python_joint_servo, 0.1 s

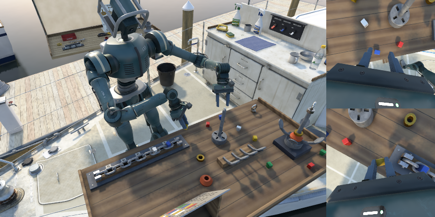R joints 65 17 -71 96 -132 86 45, 512 8 87, 38 17 -91, 43 -90 1, 23. L joints 52 45 -38 90 -114 86 -8, 566 265 119, 33 -25 -91, -61 -79 0, 46. Torso joints 428. Base. Camera 1070 -621 913, -58 50 -64, 67 74 -3
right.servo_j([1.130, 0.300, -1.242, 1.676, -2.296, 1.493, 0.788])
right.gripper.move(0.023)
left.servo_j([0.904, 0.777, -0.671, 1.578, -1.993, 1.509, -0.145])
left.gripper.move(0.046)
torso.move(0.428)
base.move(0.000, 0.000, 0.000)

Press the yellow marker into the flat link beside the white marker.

right.servo_j([1.120, 0.485, -1.200, 1.788, -2.175, 1.441, 0.578])
right.gripper.move(0.000)
